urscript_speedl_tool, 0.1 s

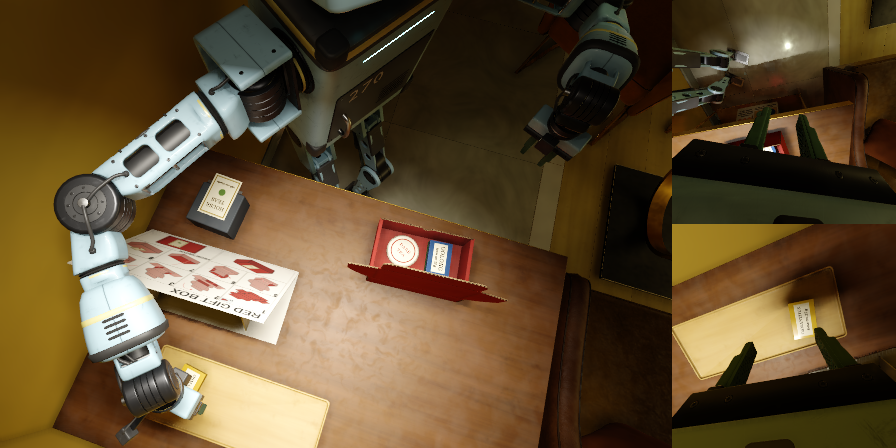R -318 915 -105, -9 98 -20, -91 0 41, 81. L 454 835 417, 1 100 -1, 74 -1 -68, 36. Base. Camera 1074, 0 96 29, 100 0 0

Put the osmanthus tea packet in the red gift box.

speedl(in_tool([-0.012, 0.098, 0.200, 0.00, 0.00, 0.00]), a=5) # right
rq_move(66) # right
speedl(in_tool([0.000, 0.000, 0.000, 0.00, 0.00, 0.00]), a=5) # left
rq_move(171) # left
set_base([0.000, 0.000, 0.00])
